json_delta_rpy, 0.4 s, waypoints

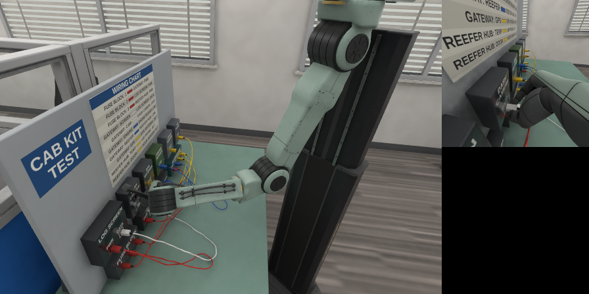R 525 -342 172, 33 -46 -82, -81 -58 0, 4, tips 19 40 149, 21 74 150, 8 52 90, -13 48 80. Base. Camera 741 291 816, -58 -62 -53, -75 66 4

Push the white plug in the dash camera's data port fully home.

{"arm": {"position": {"x": 0.0, "y": -0.1, "z": 0.2}, "grip": 0.00, "thumb": {"thumb_x": 4.2, "thumb_y": 36.2, "thumb_z": -16.5}, "index": {"index_x": 7.2, "index_y": -39.3, "index_z": -17.9}, "middle": {"middle_x": 0.0, "middle_y": -0.6, "middle_z": -5.0}, "ring": {"ring_x": 0.0, "ring_y": 0.0, "ring_z": -5.0}}}
